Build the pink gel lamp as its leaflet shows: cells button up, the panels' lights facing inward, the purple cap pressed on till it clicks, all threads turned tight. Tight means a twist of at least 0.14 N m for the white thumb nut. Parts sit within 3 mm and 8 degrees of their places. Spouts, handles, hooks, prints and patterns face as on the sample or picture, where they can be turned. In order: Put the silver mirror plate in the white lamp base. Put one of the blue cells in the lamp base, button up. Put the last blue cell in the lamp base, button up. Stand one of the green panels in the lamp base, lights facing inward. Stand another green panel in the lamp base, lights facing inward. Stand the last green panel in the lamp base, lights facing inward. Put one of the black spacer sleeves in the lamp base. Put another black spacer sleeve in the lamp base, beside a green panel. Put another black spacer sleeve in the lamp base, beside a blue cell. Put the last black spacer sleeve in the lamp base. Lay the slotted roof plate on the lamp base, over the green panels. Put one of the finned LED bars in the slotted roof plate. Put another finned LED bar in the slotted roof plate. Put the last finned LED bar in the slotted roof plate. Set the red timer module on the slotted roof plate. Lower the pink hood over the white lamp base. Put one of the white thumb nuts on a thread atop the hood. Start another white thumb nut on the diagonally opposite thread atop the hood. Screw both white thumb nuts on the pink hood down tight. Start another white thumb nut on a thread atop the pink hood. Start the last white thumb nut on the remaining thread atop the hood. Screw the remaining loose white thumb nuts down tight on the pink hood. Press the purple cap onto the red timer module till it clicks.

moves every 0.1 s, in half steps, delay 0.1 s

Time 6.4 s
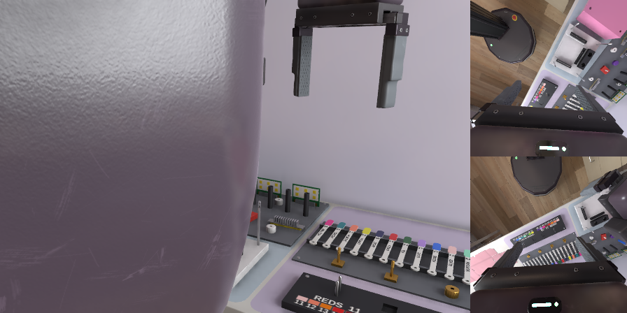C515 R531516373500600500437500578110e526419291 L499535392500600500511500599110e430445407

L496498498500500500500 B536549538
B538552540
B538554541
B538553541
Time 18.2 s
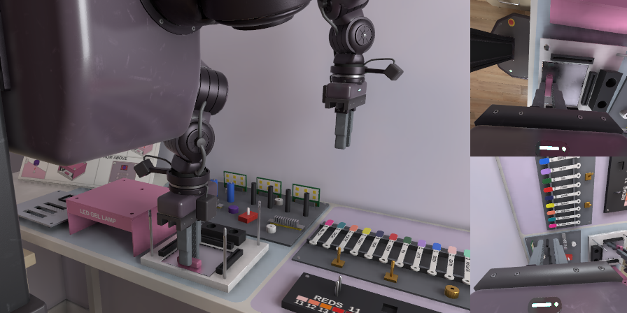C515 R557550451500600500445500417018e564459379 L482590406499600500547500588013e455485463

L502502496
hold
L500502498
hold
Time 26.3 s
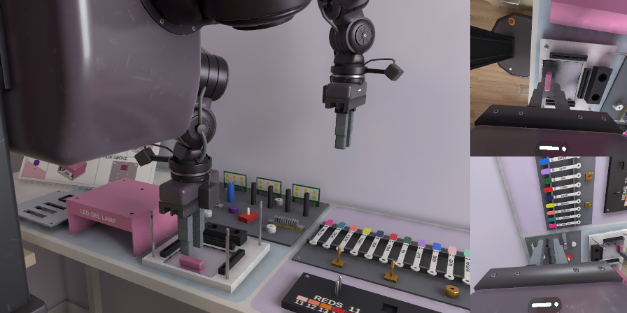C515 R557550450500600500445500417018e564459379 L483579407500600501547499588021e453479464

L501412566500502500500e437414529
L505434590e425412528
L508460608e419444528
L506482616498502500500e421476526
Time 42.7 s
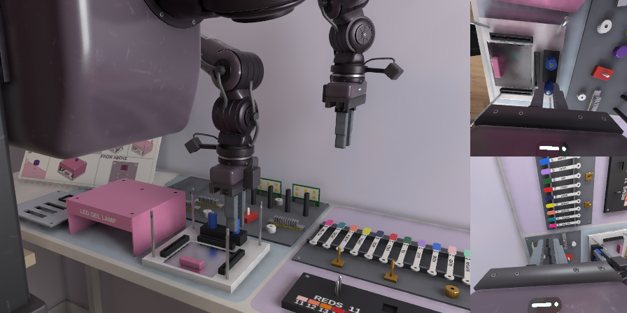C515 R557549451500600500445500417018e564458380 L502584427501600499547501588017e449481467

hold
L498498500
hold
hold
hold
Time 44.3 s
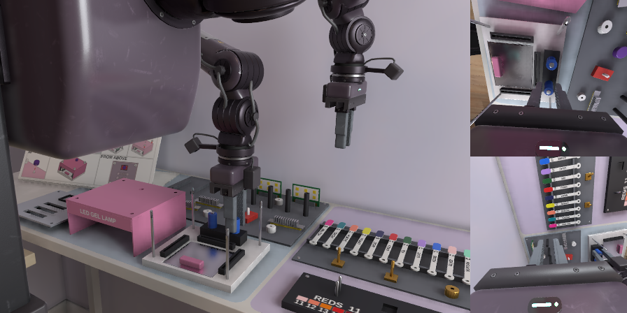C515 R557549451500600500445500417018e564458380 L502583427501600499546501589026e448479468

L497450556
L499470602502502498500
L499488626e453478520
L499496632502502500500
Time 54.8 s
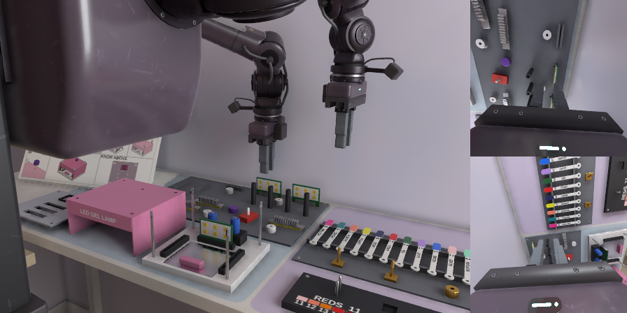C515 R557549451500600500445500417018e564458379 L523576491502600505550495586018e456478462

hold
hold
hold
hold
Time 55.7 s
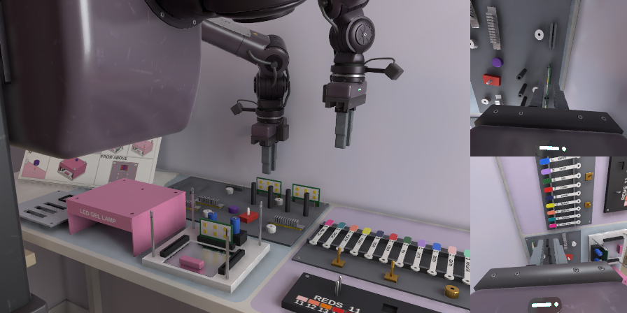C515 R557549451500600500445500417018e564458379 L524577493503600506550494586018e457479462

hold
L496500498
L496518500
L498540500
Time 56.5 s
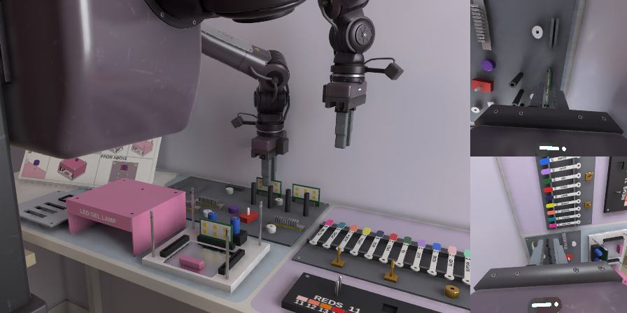C515 R557549451500600500445500417018e564458379 L524586493502600505550494586018e459486459

L496498498
hold
hold
hold
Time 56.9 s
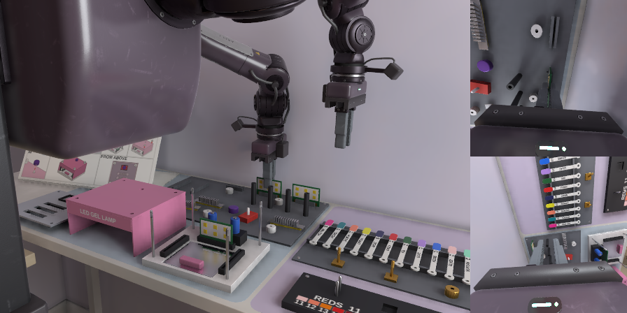C515 R557549451500600500445500417018e564458379 L524587493502600505550494586003e460486459

hold
L496476496500502500500
L494450494500506500500
L489426477500520498500
L481418451498538498500
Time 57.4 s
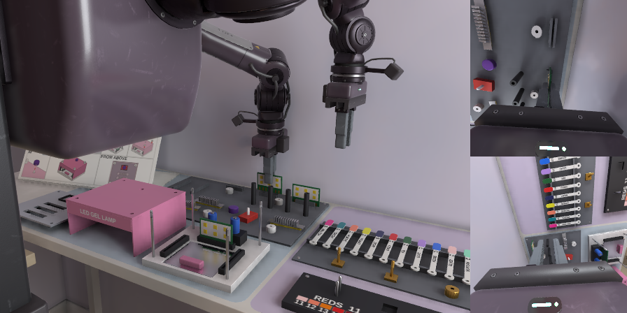C515 R557549451500600500445500417018e564458379 L524582493503600506552494585003e458483460

L474432421496552500500
L468456396494560500500
L464480382494558500500
L464492378496556502500e482474505
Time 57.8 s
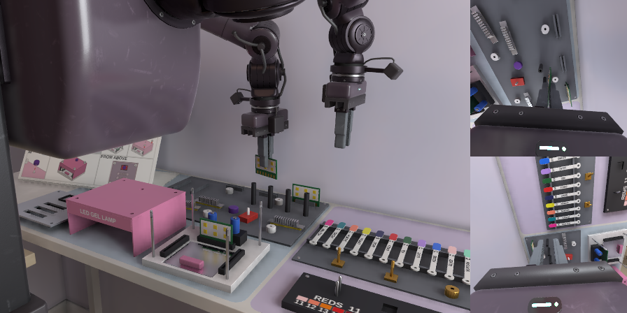C515 R557549451500600500445500417018e564458379 L519568477505600502579495561003e447469467

L466498378496556502500e498478496
L466500378496556502500e506486494
L464502378496554502500e512490491
L464502378496554502500e519492487
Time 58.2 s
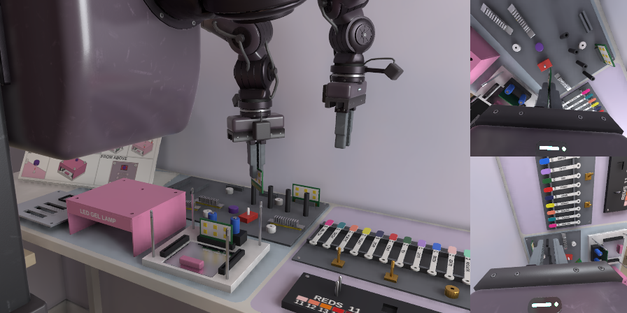C515 R557549451500600500445500417018e564458379 L511567447503600497598497518003e446463467

L464510380496554502500e531498480
L464520382496554502500e539506476
L464534388496552504500e548516469
L469544398496548504500
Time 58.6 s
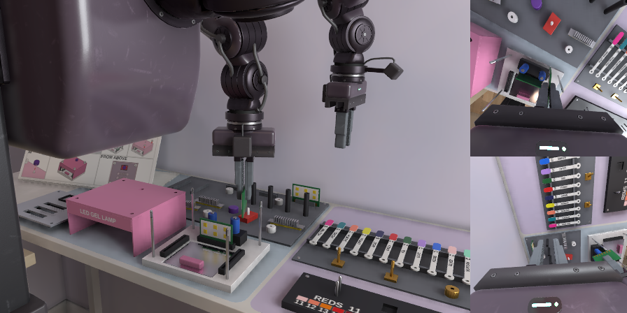C515 R557549451500600500445500417018e564458380 L504571421500600494597499477003e454464461

L476544425498538502500
L484538453500524500500
L491522478
L496506494500502500500
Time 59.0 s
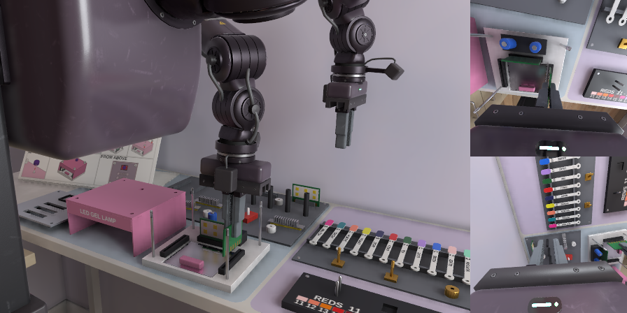C515 R557549450500600500445500417018e564458380 L500579407496600494589500454003e461468457

hold
hold
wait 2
L498498502
hold
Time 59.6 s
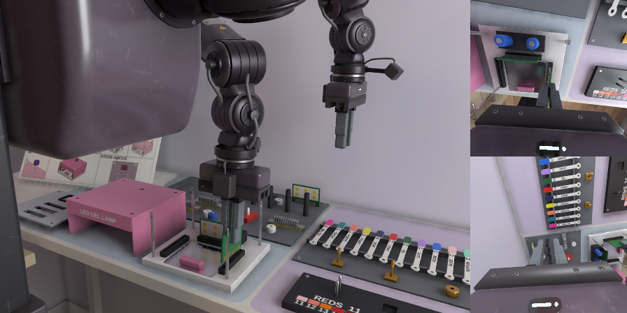C515 R557549451500600500445500417018e564458380 L500580406496600494589500454003e462469456

hold
hold
L498500500
L498504500
L498508500
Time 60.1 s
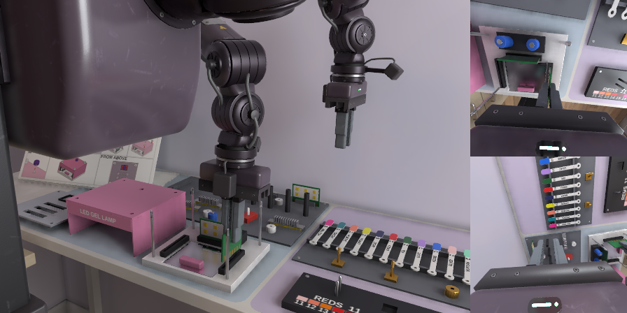C515 R557549451500600500445500417018e564458380 L500580407496600494589500454003e462469456

L498510500498500498500
L498508502500500498500
L498504504502500498500
L498502502506500496500
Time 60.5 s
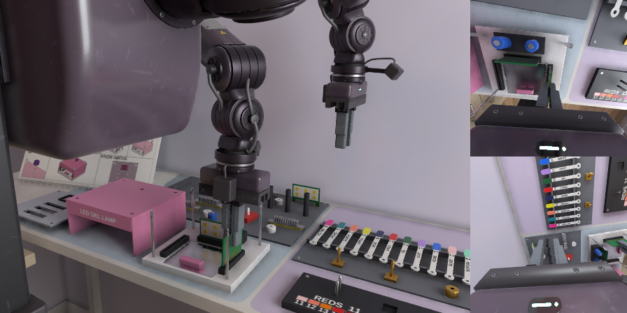C515 R557549451500600500445500417018e564458380 L500582407497600493589500454003e462470457

L498502500512500493500
L498504500512500493500
L498506500
L498506500
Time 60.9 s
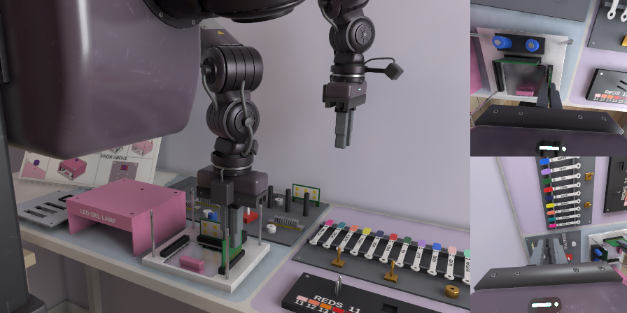C515 R557549450500600500445500417018e564458380 L500583407501600499589499454003e463470455

hold
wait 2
L498504502
L498506502
L498510502
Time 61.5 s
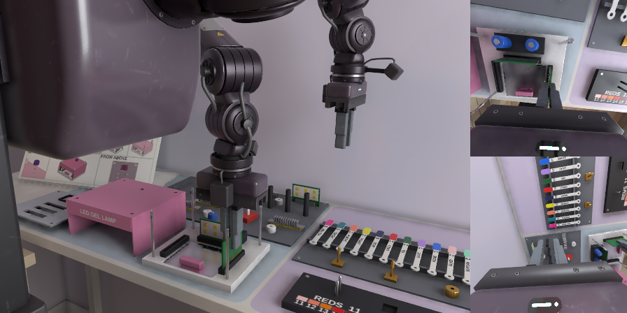C515 R557549451500600500445500417018e564458380 L500583407501600499589499454003e464470455

L498512502
L498514502
L498516502
L498518502
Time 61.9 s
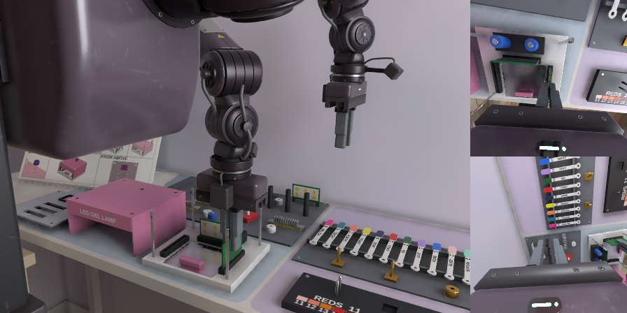C515 R557549450500600500445500417018e564458380 L500584407501600500589499453003e464471455

L498520502
L498500500
hold
hold
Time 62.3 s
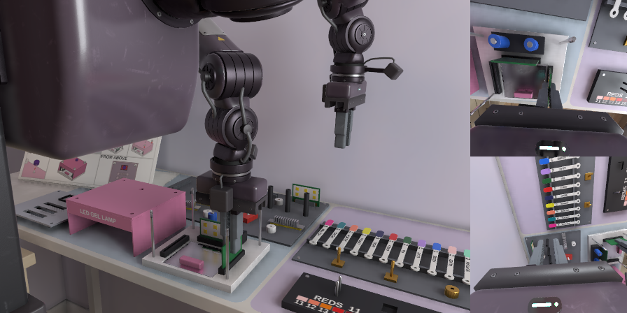C515 R557550451500600500445500417018e564458380 L500585407501600500589499454003e464472454

hold
hold
hold
L498500502500500500510
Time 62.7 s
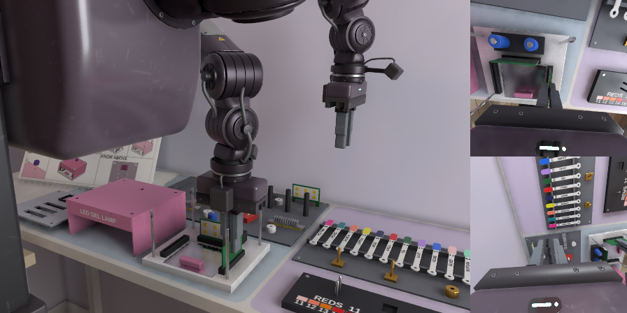C515 R557549451500600500445500417018e564458380 L500585407501600500589499454003e464472454

L498500502500498500509
hold
L498500502500500500500
R496498502 L498492498
R487498521502498500500 L496466498
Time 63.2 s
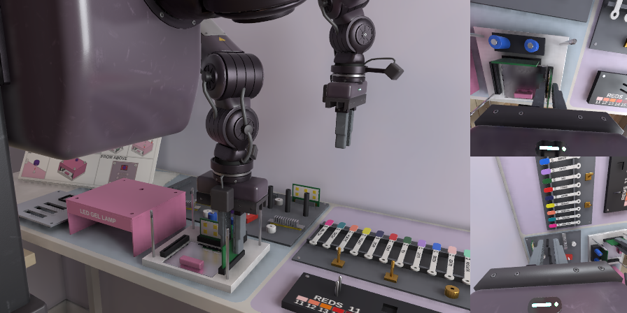C515 R557549451500600500445500417018e563458380 L500585407501600500589499454013e464471454

R478498543502498498500 L496434500
R470508570504496496500 L496404506
R464524586504494498500 L495384518500498500514
R466552580504496498500 L492388546e441428523
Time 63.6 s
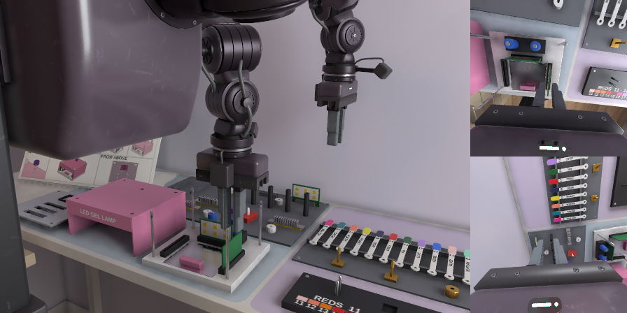C515 R553550460501600502446502416018e558460387 L500572407501600500589499454012e460464457

R471574566504496498500 L490404575
R479586551504496498500 L489434599500498502500
R482586543504498498500 L488464615
R487570529504498498500 L487486625
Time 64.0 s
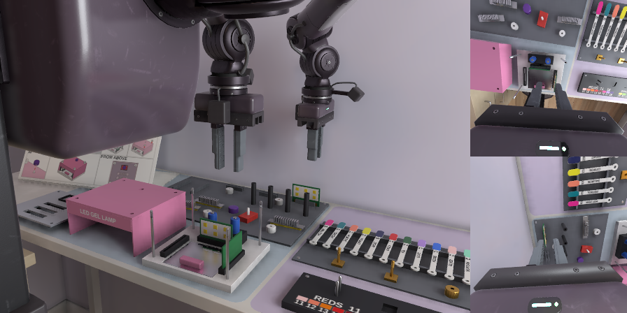C515 R546567476502600504449504414018e544474404 L498551426500600500589500455026e440450465

R491546517 L485494627500498500500
R496522506 L485498625e447494517
L487500625502498500500e459496512
L489498627e468502510
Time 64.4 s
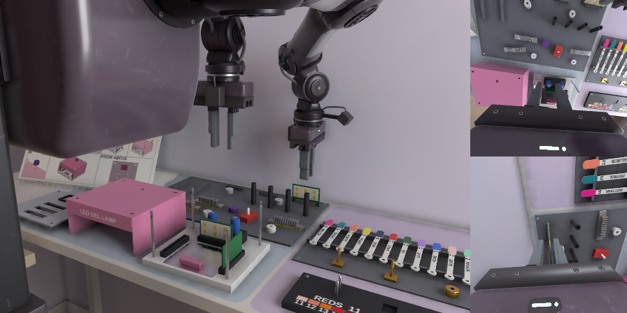C515 R545576480503600505450505414018e540479406 L495550451500600499590499456026e429449469

L487500627
L489498625500498500500
L488498619
L489498595e506522508
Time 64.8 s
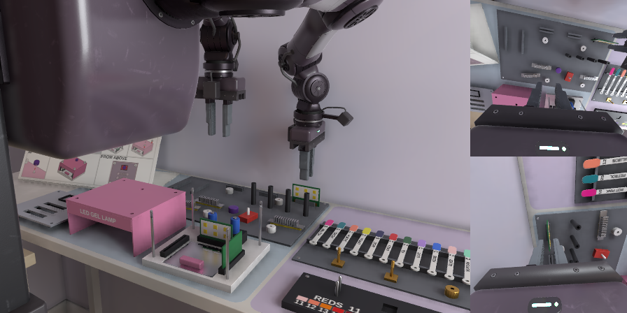C515 R545576480503600505450506414018e540479406 L492549479500600499590499457026e423450471

L493500564e508524508
L498498532e510514503
Le510506501
hold
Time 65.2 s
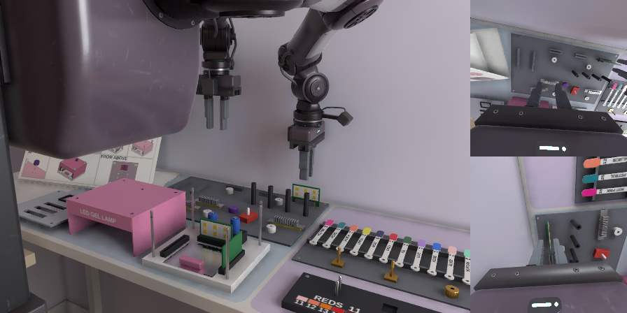C515 R545576481503600505450506414018e540479406 L490549495500600499591499458026e423453472

hold
hold
hold
R500498494 L502500496
R500498492 L502498494
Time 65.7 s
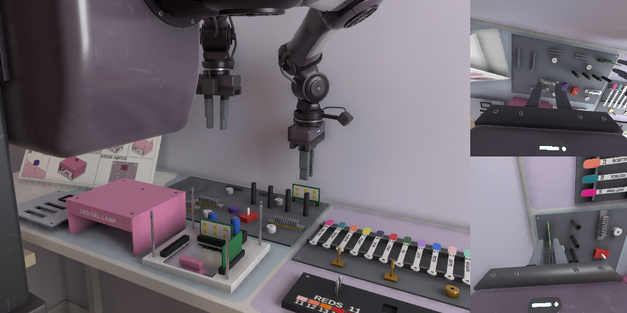C515 R545576480503600505450506414018e540479406 L490549495500600499591499458026e423453472

hold
R500498494 L500498496
hold
hold
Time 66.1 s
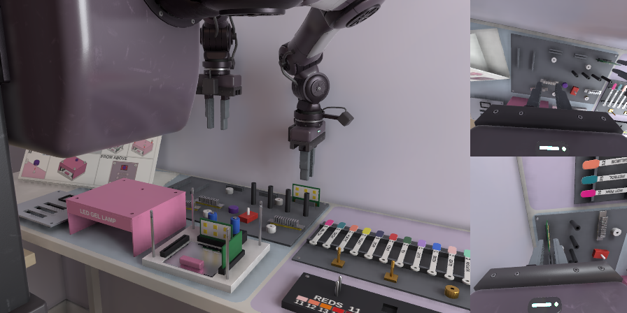C515 R545576480503600505450506414018e541479406 L491550495500600500591499458026e423453472

R500514496
R500528498
R500534498
R500532498
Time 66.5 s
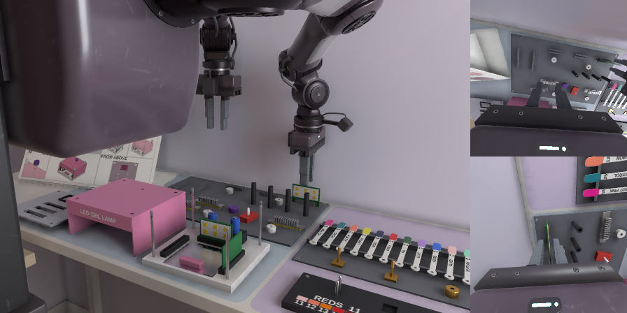C515 R545581480503600505450506414018e539483407 L491550495500600500591499458026e423453472

R500530496
R500524496500500500482
R500514496
hold
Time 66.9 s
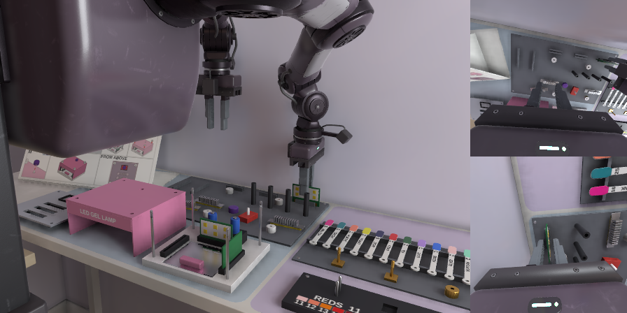C515 R545587481502600505450505414018e536487408 L491550495500600500591499458026e423453472

hold
hold
hold
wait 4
R500496492
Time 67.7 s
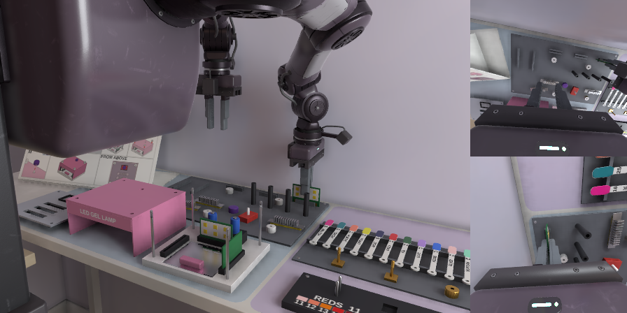C515 R545587481503600505450505414003e536487408 L491550495500600500591499458026e423453472

hold
hold
hold
R498474494
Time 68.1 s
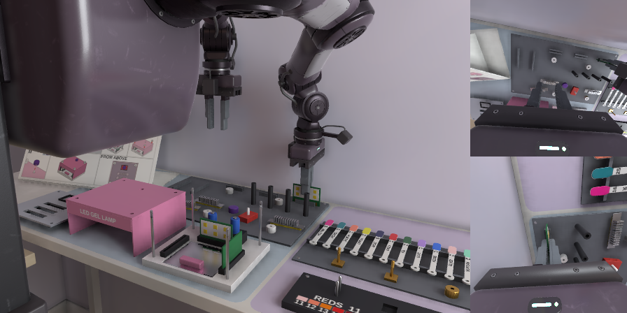C515 R545587481503600505450506414003e537487407 L491550495500600500591499458026e423453472

R493446490500494500500
R479422477500476502500e533436482
R458414460500458502500e541420472
R431432440498446504500e538426466
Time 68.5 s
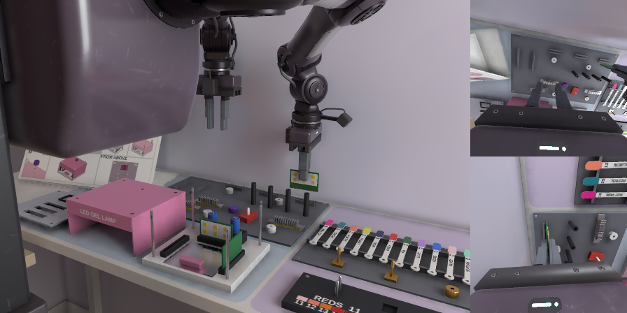C515 R542574478502600505461506408003e542478405 L491550495500600499591499458026e423453472

R410460423498440504500
R399482415496440504500
R397494415496442504500
R395500413496444502500
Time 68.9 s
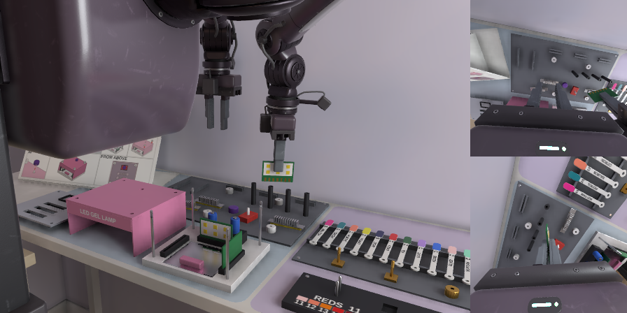C515 R523566461497600504504504400003e551464397 L491549495500600500591499458026e423453472

R395500413498446502500e492480500
R397500413498444502500e486482507
R399500413496444502500e481490513
R397500413496444502500e471494522
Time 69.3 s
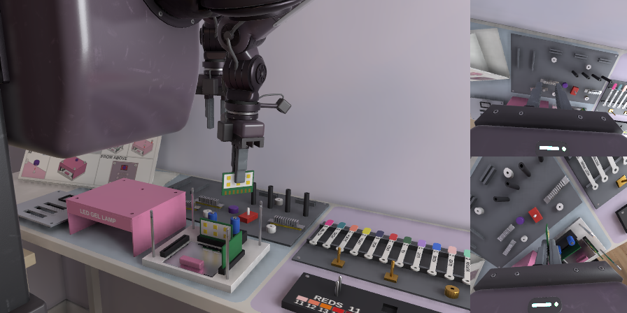C515 R500567442495600500545502411003e550460396 L491549495500600500591499458026e424453472

R399504415496444502500e461498528
R406524419496442502500e452510537
R416544426496442500500e442522543
R443552451496456500500
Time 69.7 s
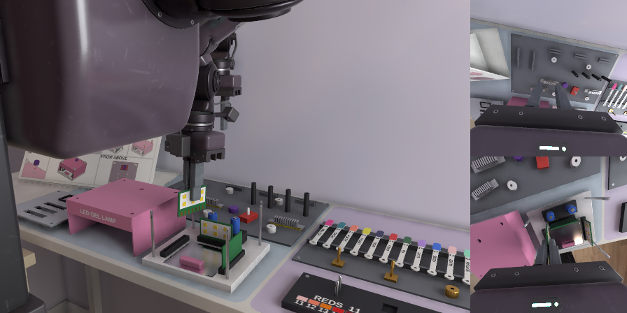C515 R477572423496600495582500443003e538461405 L491550495500600500591499458026e424453472

R475552475498472500500
R494532492500488502500
R500510496
R502500498500500500500
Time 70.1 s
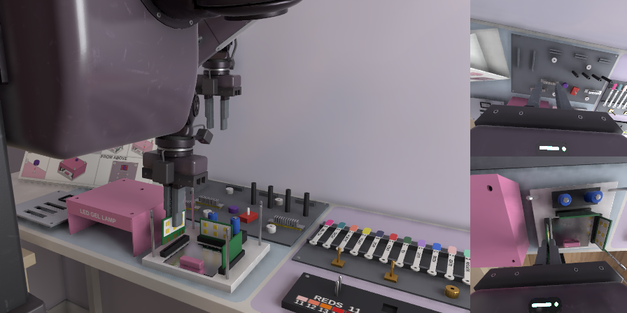C515 R474579420496600493589500454003e534466408 L491550495500600500591499458026e424453472

hold
hold
R500502498
R500508498
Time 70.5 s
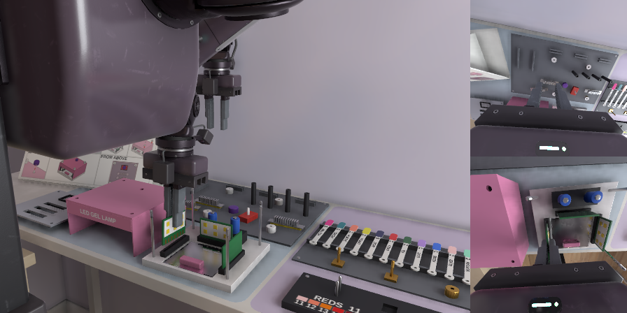C515 R474580420496600493589500454003e533466408 L491550495500600500591499458026e424453472

R502510498
R502510498
R502506500502502500500
R502502502504502498500
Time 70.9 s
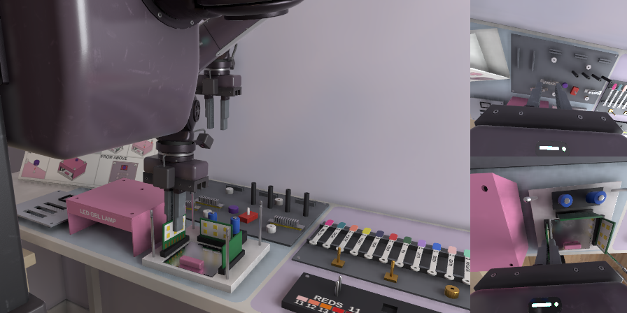C515 R474582420496600493589500454003e533467408 L491550495500600500591499458026e424453472

R502502502510500495500
R502502498514500493500
R500504496
R500506496
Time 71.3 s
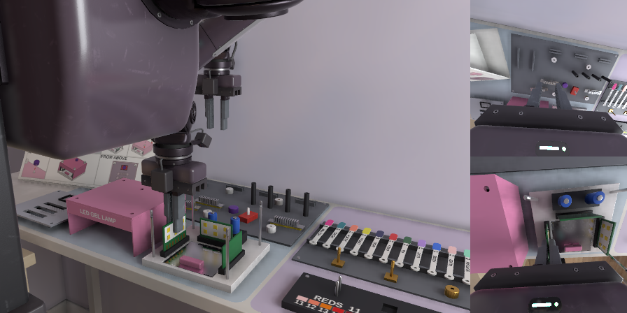C515 R474582420499600500588500453003e532467409 L491550495500600500591499458026e424453472

R500506496500500500500
hold
R500498498
hold
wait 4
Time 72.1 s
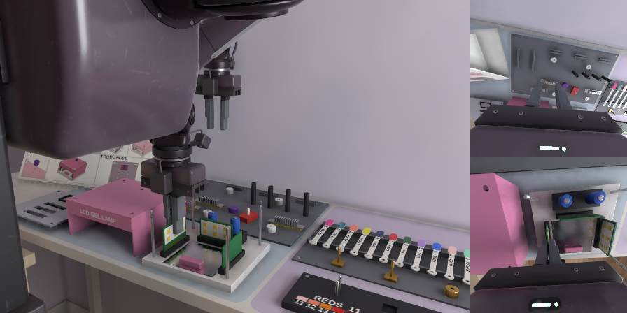C515 R474583420500600500588500453003e531468409 L491550495500600500591499458026e424453472

R500500496
R500504496
R500508496
R500510496
R502514496
R502516496
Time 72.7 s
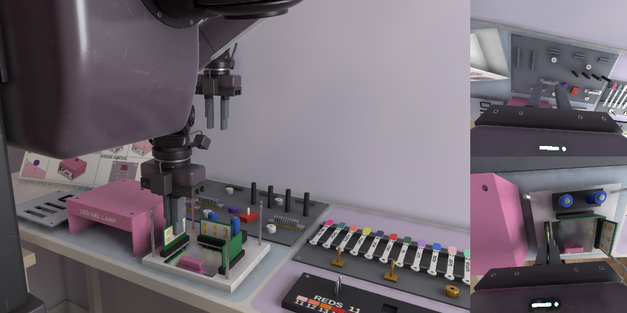C515 R474583420500600500588500453003e531468409 L491550495500600500591499458026e424453472

R500516496
R500518496
R500518496
R500500498
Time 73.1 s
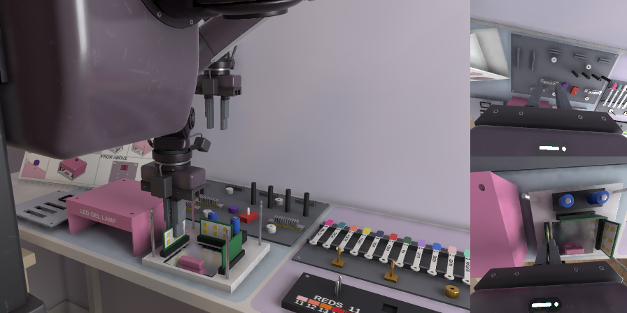C515 R474585420500600500588500453003e531469410 L491549495500600500591499458026e424453472

hold
hold
R500500496
hold
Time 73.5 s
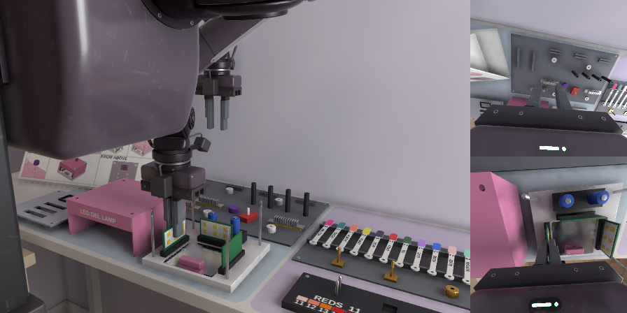C515 R474585420500600500588500453003e531469410 L491550495500600500591499458026e424453472

hold
R500500496500500500510
R500500496500500500509
hold
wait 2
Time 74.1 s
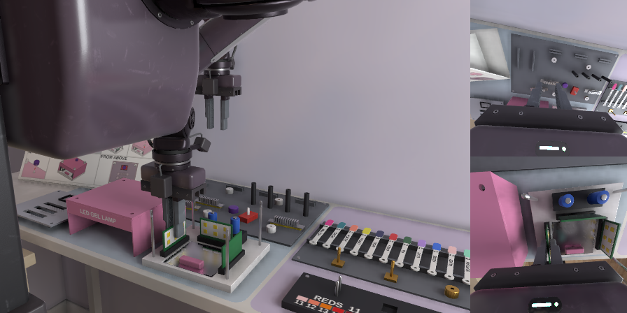C515 R474585420500600500588500453013e531469410 L491550495500600500591499458026e424453472

R502498498
R504482498
R506454500
R527446519500498500514
